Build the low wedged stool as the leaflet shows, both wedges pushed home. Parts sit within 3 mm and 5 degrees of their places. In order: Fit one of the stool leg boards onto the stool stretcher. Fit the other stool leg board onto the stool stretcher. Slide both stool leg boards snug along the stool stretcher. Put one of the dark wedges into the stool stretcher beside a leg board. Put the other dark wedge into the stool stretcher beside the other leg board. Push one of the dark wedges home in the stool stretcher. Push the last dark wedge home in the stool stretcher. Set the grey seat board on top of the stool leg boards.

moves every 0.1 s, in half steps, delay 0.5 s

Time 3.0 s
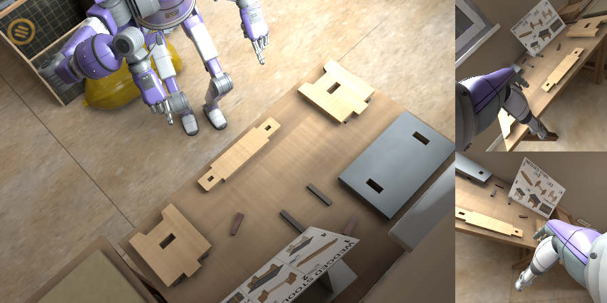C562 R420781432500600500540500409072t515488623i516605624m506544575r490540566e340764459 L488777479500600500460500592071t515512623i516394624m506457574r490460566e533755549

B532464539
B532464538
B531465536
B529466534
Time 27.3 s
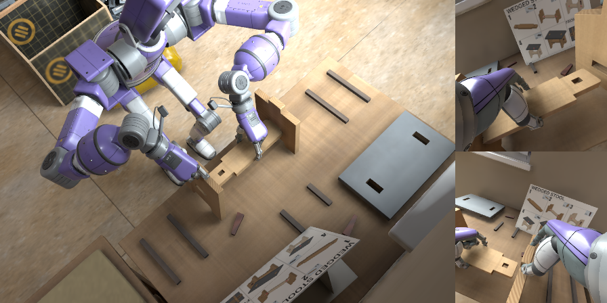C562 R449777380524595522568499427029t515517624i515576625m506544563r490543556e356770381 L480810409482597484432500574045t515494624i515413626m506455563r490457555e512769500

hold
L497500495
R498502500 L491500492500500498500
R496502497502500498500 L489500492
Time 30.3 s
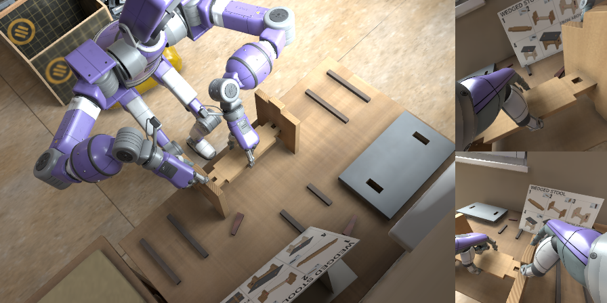C562 R447780378533589530569499428032t516514624i515578625m506544563r490543556e347774383 L474809403485598486432500574049t515497624i515410625m506455563r490457555e509768491

R482616485505500495500t500490499i500509499r500499504 L549400543r500501504e509462552
R491620492m500500503 L561412556497498504500r500501503e513474563
R503612505503498496500 L573436568497496506500m500500501r500501502e517490576
R516602515503498496500m500500501 L584460576495496507500m500500501
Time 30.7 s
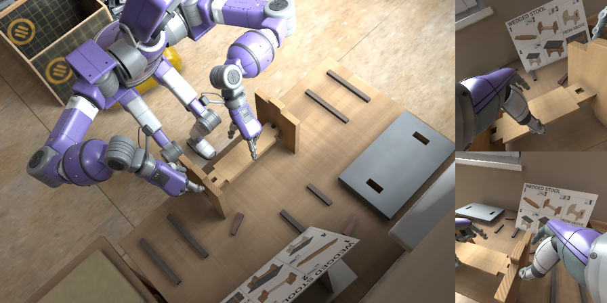C562 R441784372536588532567500426046t516505624i515589625m506544568r490541560e340775385 L477794406483597484432500574064t515507624i515400625m506456568r490458560e509761495

R521576520 L589492581492496509500
R521542520500500498500 L585520580492498509500
R514518513 L582548576492498511500
R505506505 L575566568490500510500e498552609
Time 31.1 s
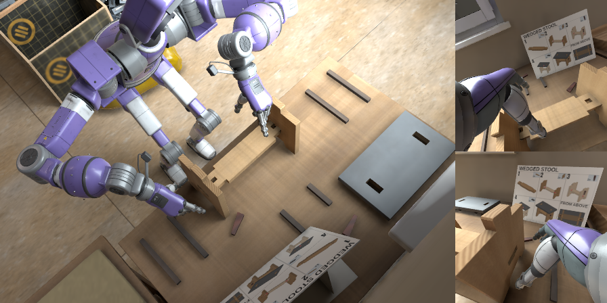C562 R437809369539585535567500426069t515490623i515604624m506544573r490540565e330780390 L486773415482597482431500572068t515510623i515396624m506456573r490459565e511753505

L566584561490500512500
L554596550488500512500
L538610535487502514500
L524620523487504514500
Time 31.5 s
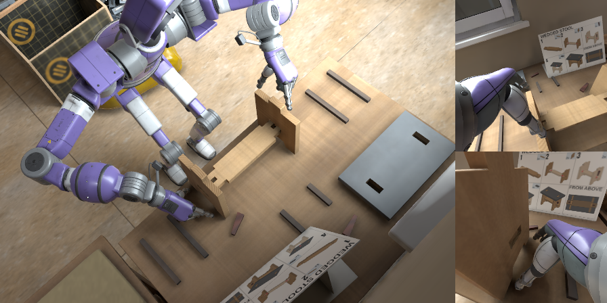C562 R441825372540584537568500427069t515490623i515604624m506544574r490540566e331784390 L504770431476594476429500570068t515510623i515396624m506456574r490460566e515759526

L504620503487504514500
L483616483488502512500
L462602465490502510500e502528490
L449586454490502508500e508524477
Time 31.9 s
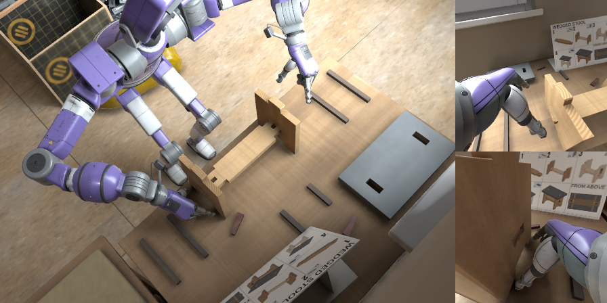C562 R441826373540584537568499427069t515490623i515604624m506544574r490540566e331785390 L519789445468589468429500571068t515510623i515396624m506456574r490460566e512773551

L455560459493502505500
R500500500 L468536472
L484516485498500502500
hold
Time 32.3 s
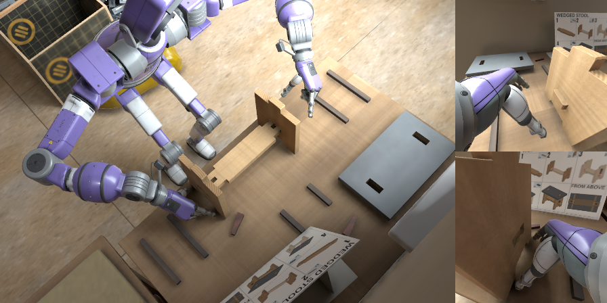C562 R441825373540584537568499426069t515490623i515604624m506544574r490540566e331785390 L518814444458582461431499572068t515510623i515396624m506456574r490460566e510781555

L500500500
hold
hold
R507504505 L497502495
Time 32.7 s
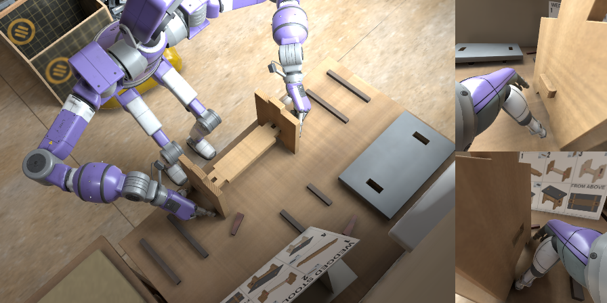C562 R441825373540584537568499426069t515490623i515604624m506544574r490540566e331785390 L510825436455579458432500573068t515510623i515396624m506456574r490460566e512784550

R512508510 L494506491
R514508513 L490508490
R510504510502500500500 L490506490
R510502510505500497500 L491504492498500502500
R514502513507500493500 L493502493497500504500
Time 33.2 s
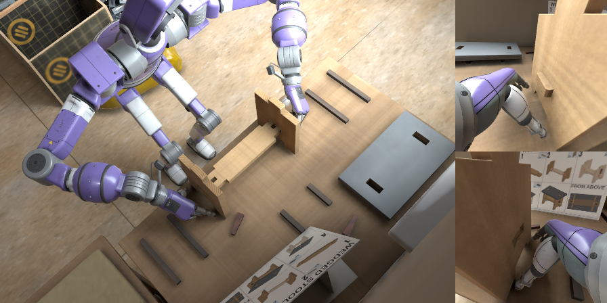C562 R441825373540584537568499426069t515490623i515604624m506544574r490540566e331785390 L509825436455579458432500573068t515510623i515396624m506456574r490460566e512784550

R518502515510500490500 L493500493495500505500
R519502518510500488500i501500500 L492500490495500507500t501500500
R517502517510500488500 L488502490492500509500
R517502517510498488500t502500500 L486502489493500507500
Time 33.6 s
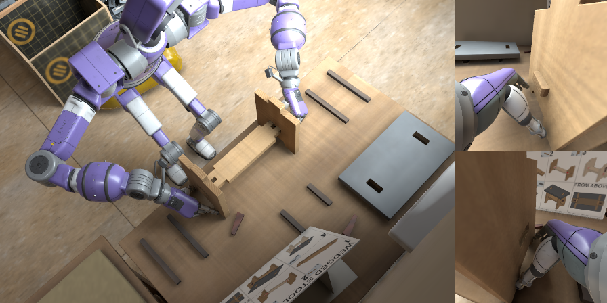C562 R444827375540584537568500427069t514490623i515604624m506544574r490540566e333786389 L507827434455579458432500573068t515510623i515396624m506456574r490460566e512786548

R517502517510500490500i502500500 L488502490495500505500t502500500i501499500
R518502515507500493500 L488500488
R516500515 L490500490t502500500
R512500510t502501500 L491500492t503500500i502500500
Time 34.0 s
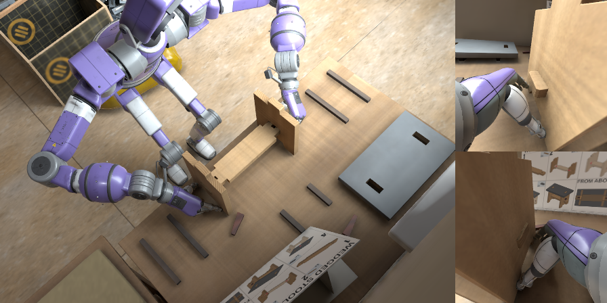C562 R447827378546579542568500426069t514489623i514604624m506544574r490540566e334788389 L506827433452576455432500573069t514510623i514396624m506456574r490460566e512786547

R507500507t503501500 L495500495
R504500503t503502500
Rt503504501 L498500500t502499500
Ri500499500 Lt501497500i500497499
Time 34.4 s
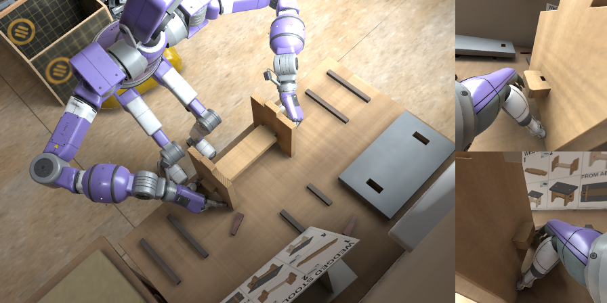C562 R451827382551572547568500427070t514489623i515604624m506544574r490540566e335789389 L503827430449572453432500573069t514511623i514396624m506456574r490460566e513788546

Rt500502501 Li500496499
Rt499499500i499500500 Lt499500501
Rt498497500 Li499498499
Lt499502500
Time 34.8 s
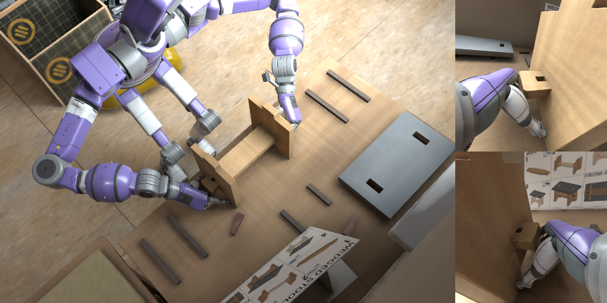C562 R452827383551572548568500427069t516490623i516604624m506544574r490540566e336790388 L502827429449572453432500573068t516511623i516399625m506456574r490460566e513788545

hold
hold
hold
hold
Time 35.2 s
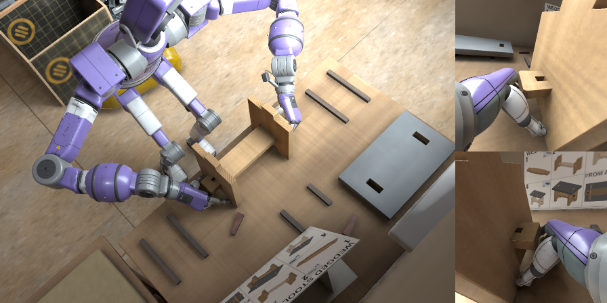C562 R452827383551572548568500427067t517492624i516604624m506544574r490540566e336790388 L502827429449572453432500573068t516509624i516396624m506456574r490460566e513788545

hold
hold
hold
hold
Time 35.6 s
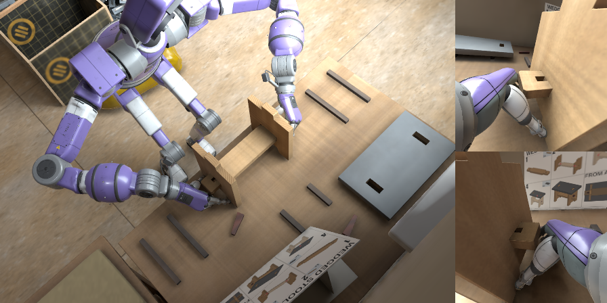C562 R452827383551572547568500427069t515490624i515604624m506544574r490540566e336790388 L502827429449572453432500573069t515510623i515396624m506456574r490460566e513788545

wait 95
R502500502
R504500503
R504500503
R504500503
hold
hold
hold
hold
hold
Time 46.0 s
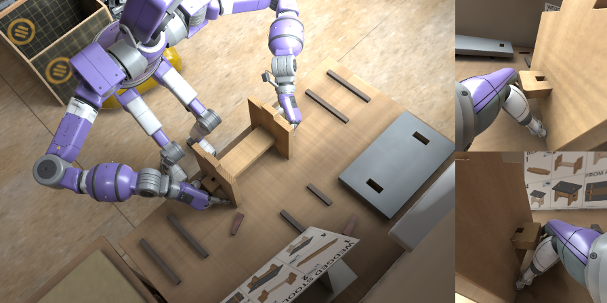C562 R453827384551572548568500427069t515490624i515604624m506544574r490540566e337790388 L502827429449572453432500573069t515510623i515396624m506456574r490460566e513788545

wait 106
R502500502
hold
R502500502
hold
hold
hold
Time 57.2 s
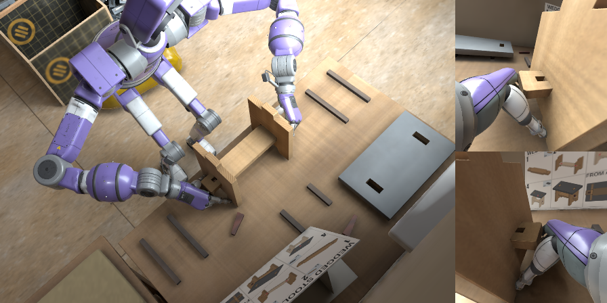C562 R453827384551572547568500427069t515490624i515604624m506544574r490540566e337791388 L502827429449572453432500573069t515510623i515396624m506456574r490460566e513788545

hold
R502500502
Rt501499500
Ri501500500
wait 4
